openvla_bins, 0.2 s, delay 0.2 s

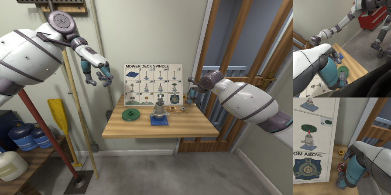R 309 27 735, -25 81 53, 36 -43 83, 30, tips 24 24 134, 25 93 135, 9 54 93. L -210 -53 446, 0 88 47, -97 -12 21, 20, tips 24 -30 133, 25 -86 135, 9 -54 92. Camera 381, 0 -88 -47

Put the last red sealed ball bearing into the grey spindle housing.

128 129 128 128 128 128 64 128 128 128 128 128 128 128 128 128 128 128 128 128 128 128 42 128 128 128 128 128 128 128 128 128
